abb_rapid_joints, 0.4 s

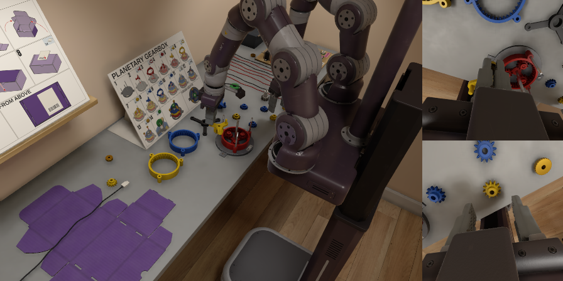R joints 15 12 51 118 1 0 6, 273 -246 69, -1 0 -100, -37 -93 0, 56. L joints -18 23 20 112 -1 24 31, 390 81 149, 2 0 -100, 21 -98 0, 6. Torso joints 794. Base. Camera -106 932 948, 37 -64 -67, -83 -55 7
T_ROB_R: MoveAbsJ [14.9,11.6,51.3,117.6,1.0,0.0,6.0], vmax, fine, tool0;
T_ROB_R: g_MoveTo 55.9;
T_ROB_L: MoveAbsJ [-18.2,23.2,20.5,111.5,-0.7,23.9,30.7], vmax, fine, tool0;
T_ROB_L: g_MoveTo 6.4;
Set_torso [793.6];
Set_base [0.0,0.0,0.0];

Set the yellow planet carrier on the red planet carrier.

T_ROB_R: MoveAbsJ [14.8,11.8,51.1,117.7,1.0,-0.1,6.0], vmax, fine, tool0;
T_ROB_L: MoveAbsJ [-32.9,22.8,17.4,108.0,-0.2,31.4,34.3], vmax, fine, tool0;
T_ROB_L: g_MoveTo 0.0;
Set_base [-0.1,-0.1,0.0];
